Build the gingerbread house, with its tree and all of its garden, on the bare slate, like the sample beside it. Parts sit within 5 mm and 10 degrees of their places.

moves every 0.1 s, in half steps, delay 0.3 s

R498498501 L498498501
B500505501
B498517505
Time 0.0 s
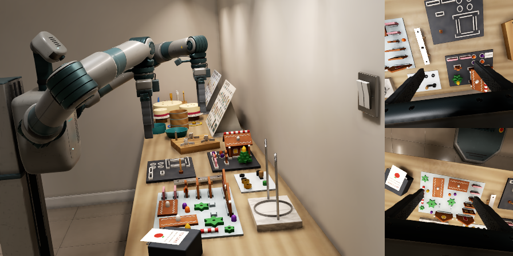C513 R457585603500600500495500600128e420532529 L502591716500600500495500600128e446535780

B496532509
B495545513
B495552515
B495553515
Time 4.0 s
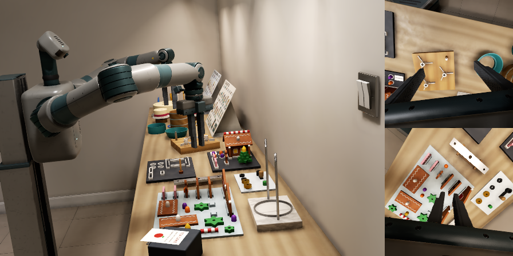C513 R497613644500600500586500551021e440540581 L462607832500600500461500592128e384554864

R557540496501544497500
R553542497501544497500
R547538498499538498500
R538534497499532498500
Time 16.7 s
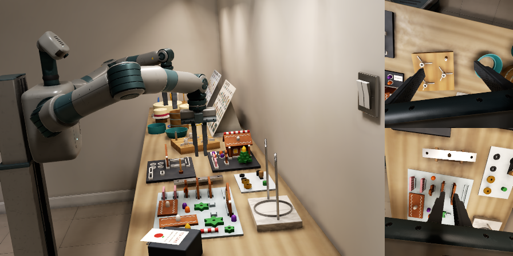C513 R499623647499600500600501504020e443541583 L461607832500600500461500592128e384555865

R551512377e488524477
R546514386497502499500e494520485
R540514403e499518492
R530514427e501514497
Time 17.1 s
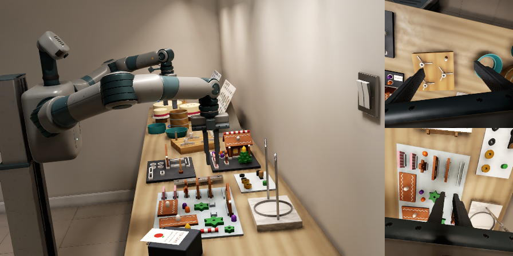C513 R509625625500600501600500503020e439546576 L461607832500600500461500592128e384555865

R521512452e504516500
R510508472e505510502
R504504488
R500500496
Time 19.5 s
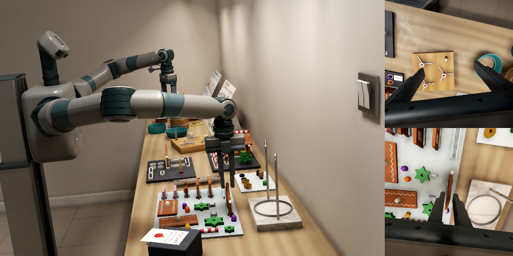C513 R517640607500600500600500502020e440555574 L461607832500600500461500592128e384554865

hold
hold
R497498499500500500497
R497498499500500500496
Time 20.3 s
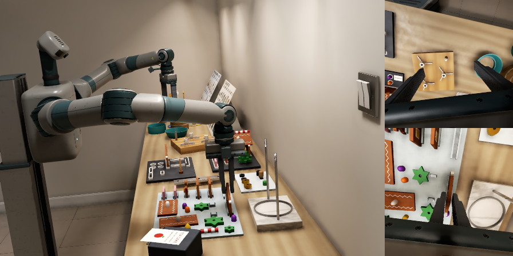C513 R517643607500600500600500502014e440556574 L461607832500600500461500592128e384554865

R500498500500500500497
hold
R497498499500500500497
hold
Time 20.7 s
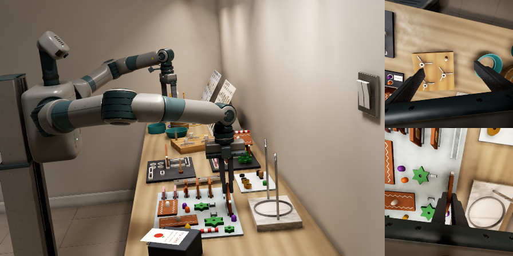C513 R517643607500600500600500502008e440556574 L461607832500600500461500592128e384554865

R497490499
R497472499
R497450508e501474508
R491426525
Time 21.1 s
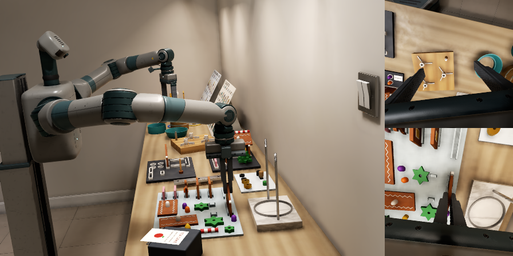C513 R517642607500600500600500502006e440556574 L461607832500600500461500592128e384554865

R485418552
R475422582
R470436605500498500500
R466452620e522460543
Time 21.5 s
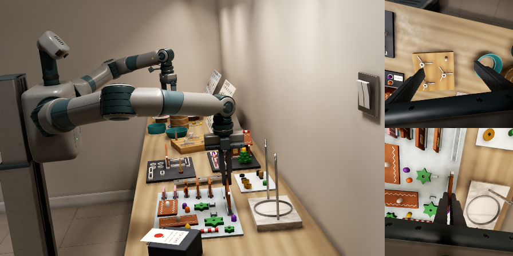C513 R516632611500600500600500502006e439551575 L461607832500600500461500592128e384554865

R463466626
R460476629
R461482631501498502500
R461488631e538476566
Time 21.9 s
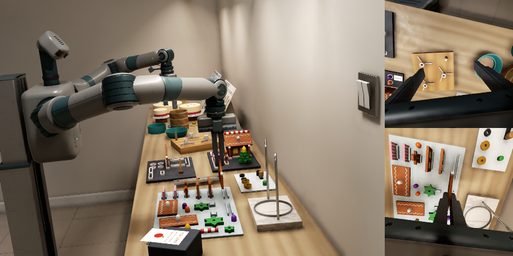C513 R511623630500600500600500503006e442544581 L461607832500600500461500592128e384555865

R461492631e539476573
R461496631e539478577
R461500631500498500500e538480582
R461502631
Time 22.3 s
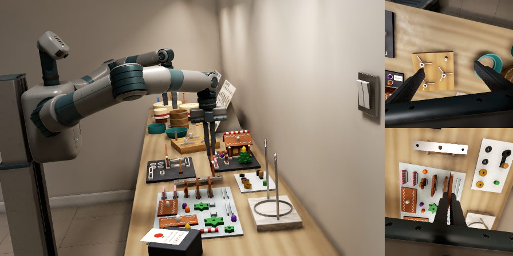C513 R504621653500600500600500504006e448539591 L461607832500600500461500592128e384554865

R463504630
R463508630
R463510630503498501500e535496600
R461512631e530496604
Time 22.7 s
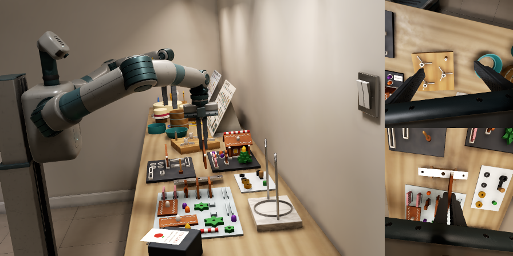C513 R497621679500600499600500504006e454535606 L461607833500600500461500592128e384554865

R461512631502498499500
R462514628
R462518628
R462520628
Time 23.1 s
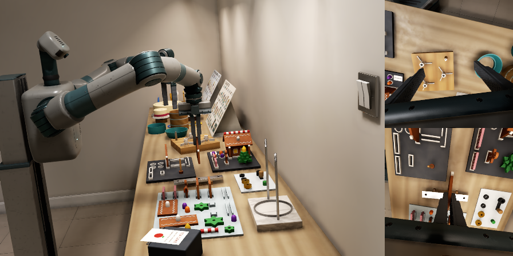C513 R491624702500600499600500506006e459534624 L461607833500600500461500592128e384555865

R462522628502498499500e513514620
R463526626e509518620
R467528613e506524612
R471530597e502528594
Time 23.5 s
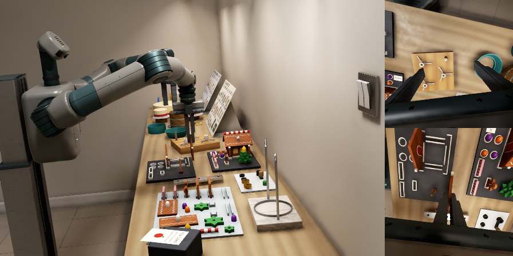C513 R485628725500600499600500506006e463536644 L461607833500600500461500592128e384555865

R478526572502498499500e501526569
R484522546e500522548
R492514523e501516528
hold
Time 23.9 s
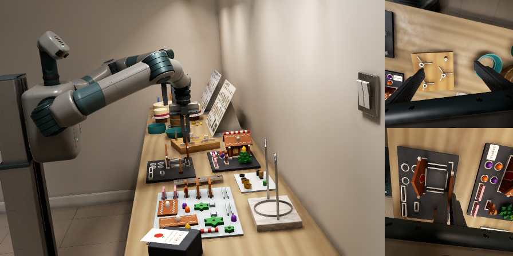C513 R480633741500600499600500507006e463539661 L461607833500600500461500592128e384554865

R497502499
hold
hold
hold
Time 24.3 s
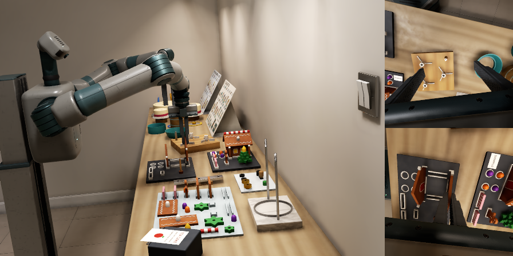C513 R480634743500600500600500507006e463540664 L461607833500600500461500592128e384555864

hold
hold
hold
R498498496
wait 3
R499508498498500501500
R499518498
R498524496
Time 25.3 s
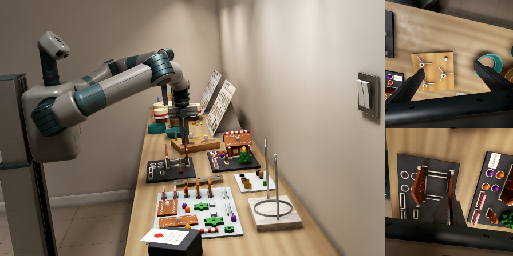C513 R480635743500600500600500507006e463540663 L461607833500600500461500592128e384555864

R498522496
R498520496
R499516498
R497510499
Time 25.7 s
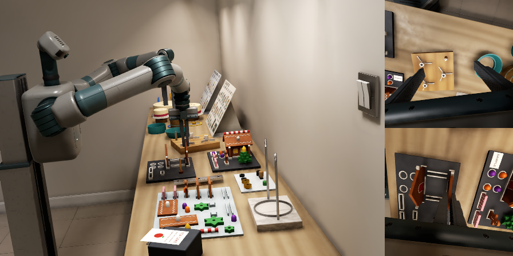C513 R480638743499600499600501507006e464543664 L461607833500600500461500592128e384555864

hold
R497500499
hold
hold
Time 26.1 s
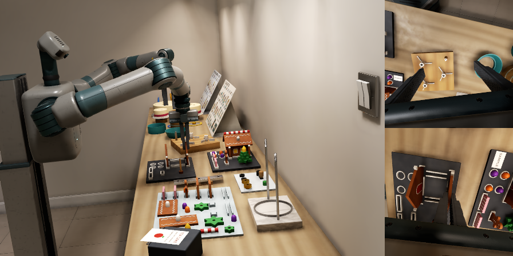C513 R480641743500600499600501507006e464544665 L461607833500600500461500592128e384555865

R499498498500500500515
hold
hold
hold
R497490497
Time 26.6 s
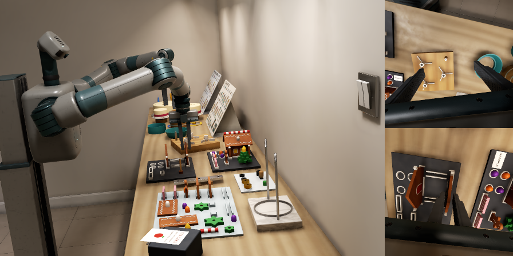C513 R480641743500600499600501507021e464544665 L461607833500600500461500592128e384555864

R497472497
R498450496
R500432494
R503428477
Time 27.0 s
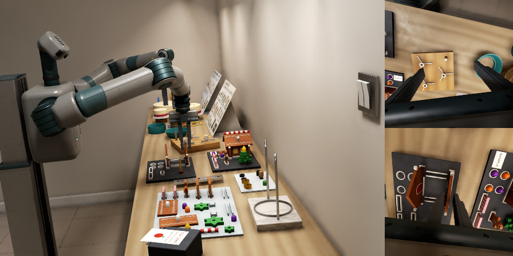C513 R480640743499600499600501507021e464544665 L461607833500600500461500592128e384555864

R508434451
R516450418500502500500e496468428
R523468389e499476403
R527484372e498486390
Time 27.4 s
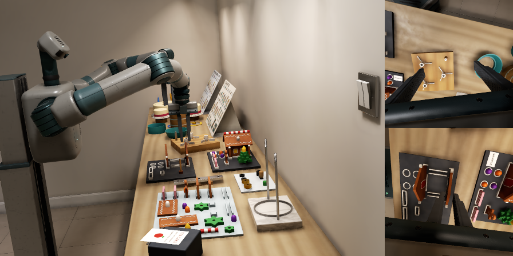C513 R481628740500600499600500507021e462537660 L461607833500600500461500592128e384555864

R528496365500502500500e497498384
R528502365e493504384
R528508365500502500500e489510385
R528512365e486516389
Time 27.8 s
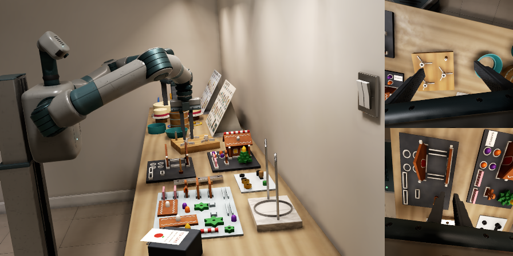C513 R486625717500600500600500506021e462534641 L461607832500600500461500592128e384554864

R528516363500502500500e483520392
R528518363e480524396
R526520366500502500500e476524400
R528522365
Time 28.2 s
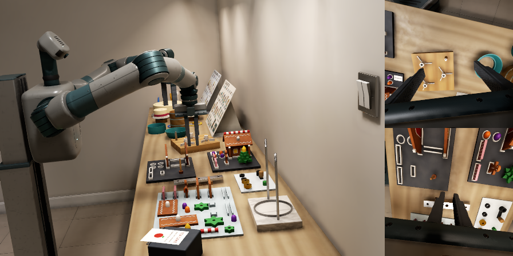C513 R491626696500600500600500505021e459535620 L461607833500600500461500592128e384555865

R526524366500502500500
R527528367
R527530367500504500500e467530421
R526530379
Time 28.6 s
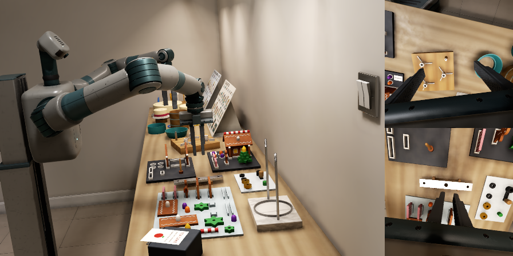C513 R497631670500600501600500504021e454540602 L461607833500600500461500592128e384555865

R522528396
R515526422
R509522449
R506514472
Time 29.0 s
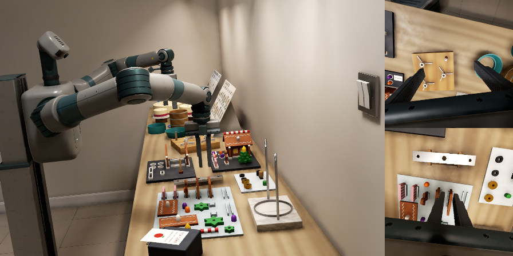C513 R501636650500600501600500502021e448545588 L461607832500600500461500592128e384555865

R501506487
hold
hold
hold
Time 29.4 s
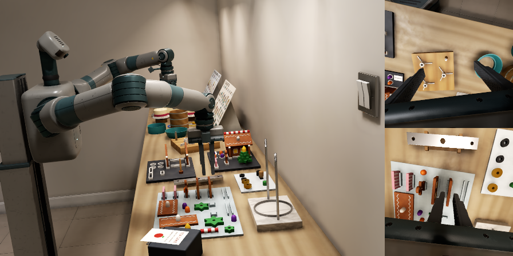C513 R502639645500600501600500502021e446548585 L461607832500600500461500592128e384555865

hold
hold
R498498501
hold
R498500501
R498500501
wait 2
R499512498
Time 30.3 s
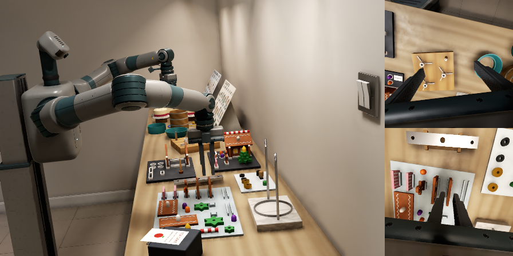C513 R502639646500600500600500502021e446548585 L461607832500600500461500592128e384555865

R500528500
R499546498498500501500
R499554498
R497548499
R498534501
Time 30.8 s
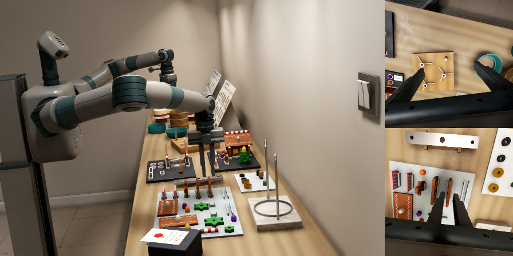C513 R502642646500600500600500502021e447550586 L461607832500600500461500592128e384555865

hold
R497506499
R497500499
hold
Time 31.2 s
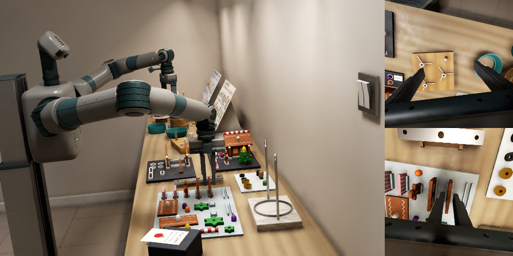C513 R502650646499600500600501502021e449553586 L461607832500600500461500592128e384555865

hold
R499498498500500500497
R499498498500500500496
R497498499499500498497
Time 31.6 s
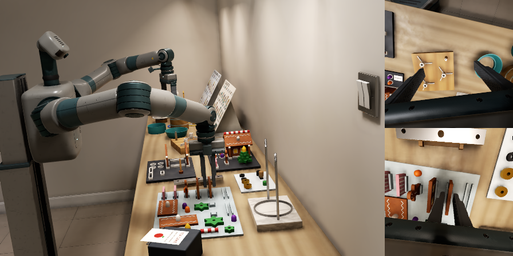C513 R502651646500600500600500502019e449553586 L461607832500600500461500592128e384555865

hold
R497498499502500499497
hold
R500498500500500500497
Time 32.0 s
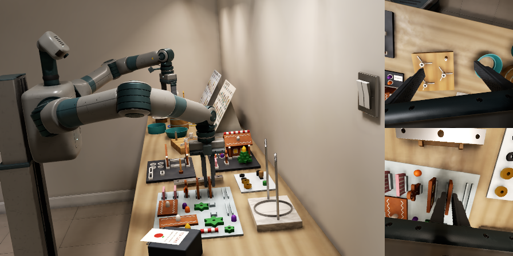C513 R502651646500600499600500502015e449553586 L461607832500600500461500592128e384555865

hold
R498498501500500500497
hold
R497496499
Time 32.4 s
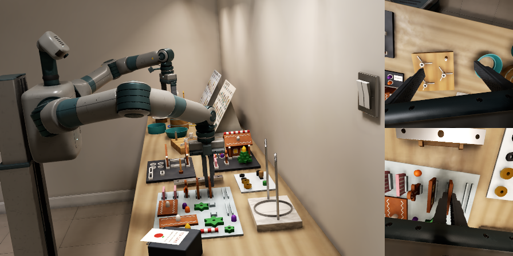C513 R502651646500600500600500502009e449553586 L461607832500600500461500592128e384555865

R497484499e500488504
R498464501
R495438513500506500500
R488420529500512500500
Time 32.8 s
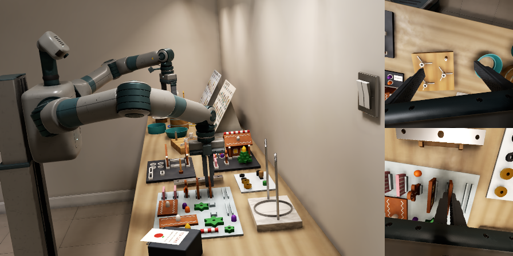C513 R502650646500600500600500502007e449553586 L461607832500600500461500592128e384555865

R480416552500522500500
R475422571500530500500
R470432584500534500500e517448556
R470442590500536500500
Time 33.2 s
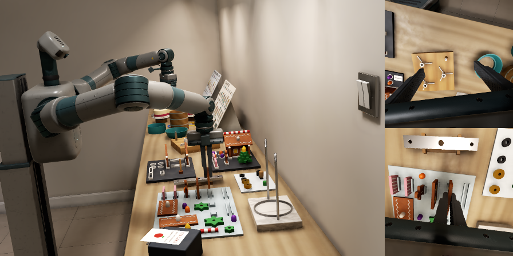C513 R501638650500600500600500496007e448546588 L461607832500600500461500592128e384555865

R467450594500538500500
R467456594500540500500
R467462594500540500500
R467464594501540502500e518462575
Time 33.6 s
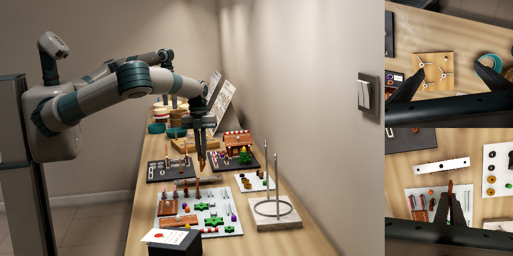C513 R496628665500600500597500475007e450537597 L461607833500600500461500592128e384555865

R466470596501538502500
R466472596500540500500
R466476596502540499500
R466476596502540499500
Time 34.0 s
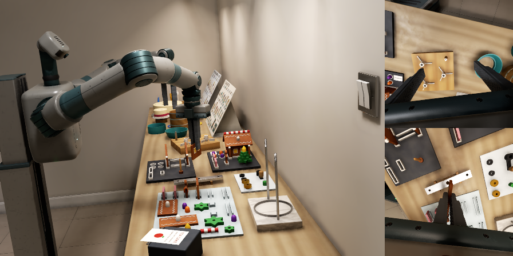C513 R491622682499600499588500452007e453530610 L461607832500600500461500592128e384554865

R466480594502540499500e507472586
R466482596500540500500e505472591
R466486596500540500500e503474596
R466488596500540500500
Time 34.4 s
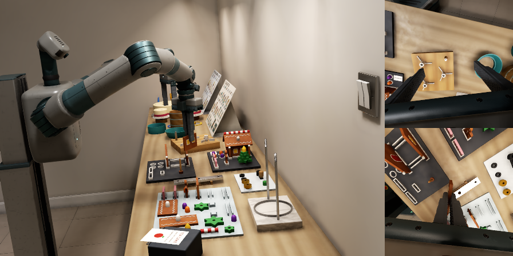C513 R485618699500600500574500433007e455525624 L461607833500600500461500592128e384555865

R468492595502540499500
R468494595502540499500
R466498596502538499500
R466502596500538500500
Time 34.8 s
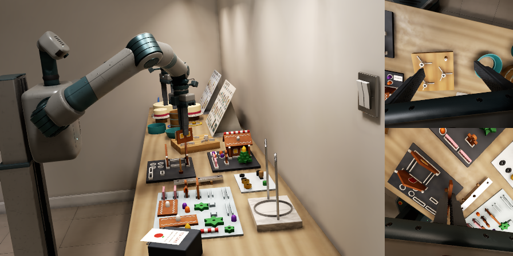C513 R480616716500600499555500417007e455520640 L461607833500600500461500592128e384554865

R466508596502540499500
R466514596502540499500e488500600
R467524592502538499500e486508601
R469534587500536500500
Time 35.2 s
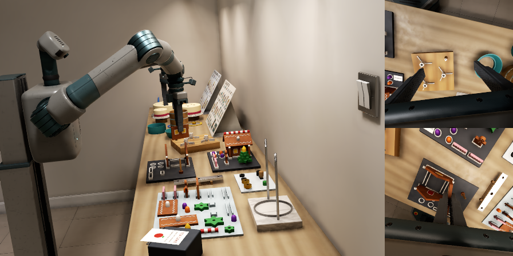C513 R474616734499600499534500406007e454519657 L461607833500600500461500592128e384554865

R475546569500530500500
R482550551502522499500
R490544528502512499500
R494534511
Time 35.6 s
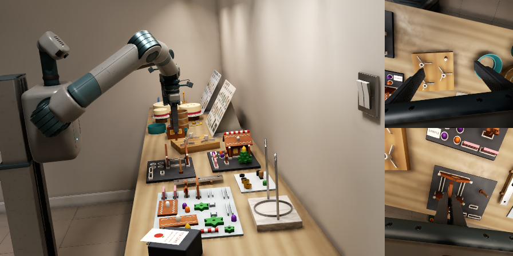C513 R469622749499600499513499401007e451520673 L461607833500600500461500592128e384555864

R496518502
hold
R497500499
hold
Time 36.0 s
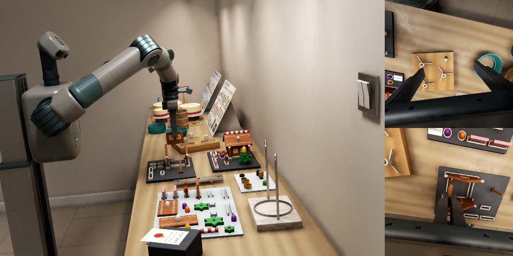C513 R468629753499600500507500400007e452524678 L461607832500600500461500592128e384554864

hold
R501508497
R500520496502502499500
R500530496
R498534496
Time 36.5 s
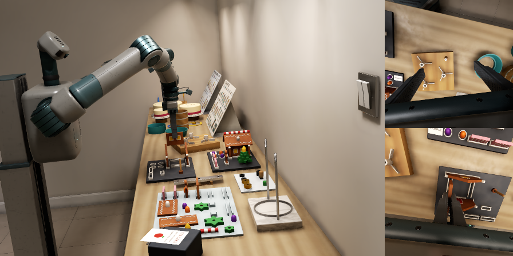C513 R468629753499600500507500400007e452524678 L461607833500600500461500592128e384555864

R499542498
R499550498
R499556498
R499554498e517544515
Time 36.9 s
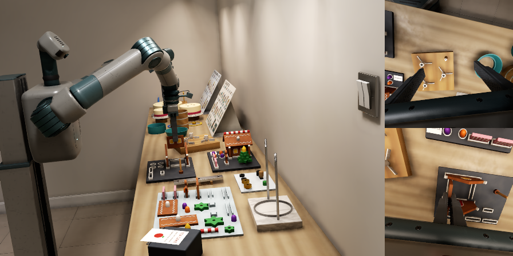C513 R468635753500600500507500400007e453527679 L461607833500600500461500592128e384555864

R499544498e518544508
R497532499e518540501
R497522497e513532501
R498518496
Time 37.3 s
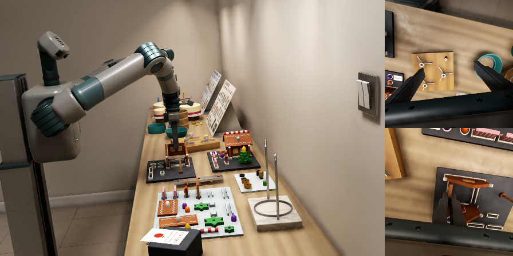C513 R469644753500600500506500400007e456533681 L461607833500600500461500592128e384554864

hold
R499504498
hold
hold
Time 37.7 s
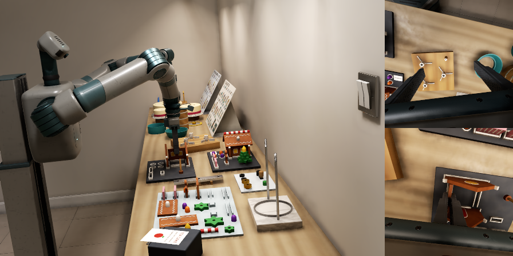C513 R468649753500600500507500400007e457537680 L461607833500600500461500592128e384554864

R497500499500500500514
hold
hold
R498498496
R498488496
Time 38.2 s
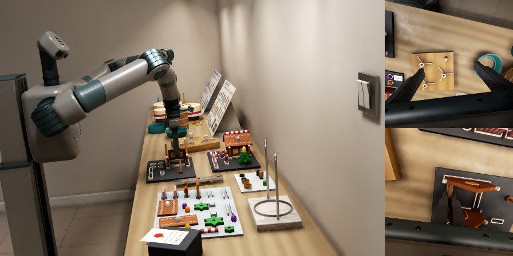C513 R468649753500600500507500400021e457537681 L461607833500600500461500592128e384554864

R498470496
R500446494500498500500
R502420488500496500500
R505408470500488500500
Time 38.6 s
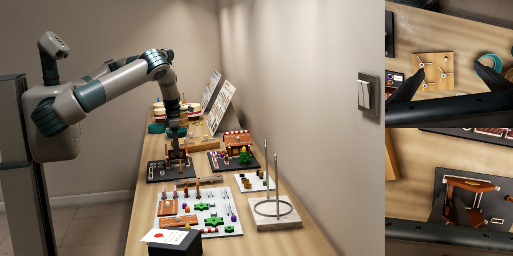C513 R468648753500600500507500400021e457536680 L461607833500600500461500592128e384554864

R509412444500478500500
R514428418500468500500
R518446404500462500500
R518464397500458500500
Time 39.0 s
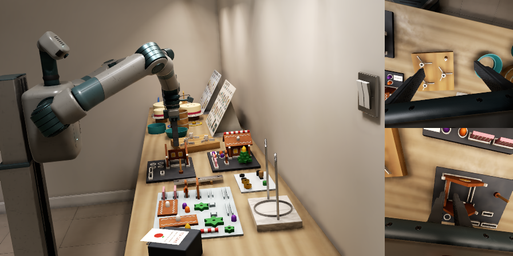C513 R469634749500600500513500401021e456528673 L461607833500600500461500592128e384554864

R519476395498458501500
R518484393498458501500
R521490394498458501500e505506403
R520496392500458500500e502510402
